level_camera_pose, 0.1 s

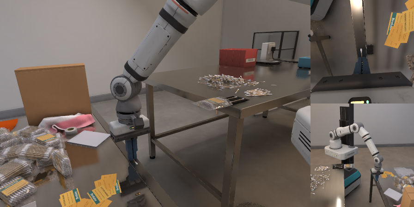R -85 345 526, 0 100 0, -87 0 -49, 1. Camera 838, -1 31 95, 100 4 0
R479586382500600500413500451001

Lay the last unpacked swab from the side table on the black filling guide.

R479584382500600500413500451000
